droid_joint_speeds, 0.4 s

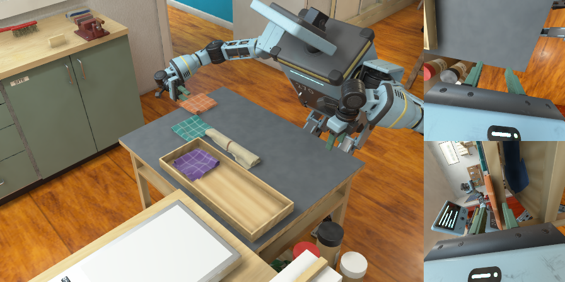R joints 76 70 -54 59 165 -104 -17, 462 -457 855, 0 100 -6, 0 -6 -100, 35. L joints 140 68 -77 112 -66 106 -41, 432 330 1011, -1 -17 -99, -100 1 1, 49. Torso joints 307. Base. Camera 1406 921 1890, -48 -62 -62, -76 65 -6

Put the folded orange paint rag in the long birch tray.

[-0.08, 0.06, 0.05, 0.25, 0.00, 0.19, 0.03, 0.74, 0.00, 0.00, 0.00, 0.00, 0.00, 0.00, 0.00, 0.55, 0.000, 0.000, 0.000, 0.000]
